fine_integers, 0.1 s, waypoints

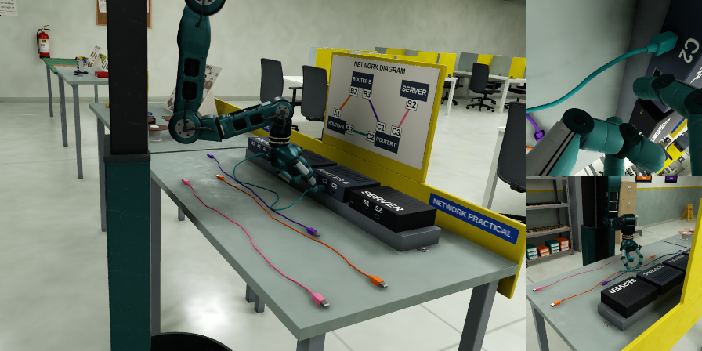R 387 -78 942, 62 -21 -75, 71 -26 66, 39, tips 0 29 106, 24 14 152, -24 14 153. Base. Camera -152 -1222 1369, 31 90 -30, 95 -31 7
38715,-7789,94157,20464,14427,5554,3936,0,2939,10647,2359,1362,15228,-2365,1365,15264,0,0,0

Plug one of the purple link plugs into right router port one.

38115,-9832,93334,21460,12482,4829,3949,0,2968,10601,2367,1399,15404,-2399,1327,15260,42,0,-2
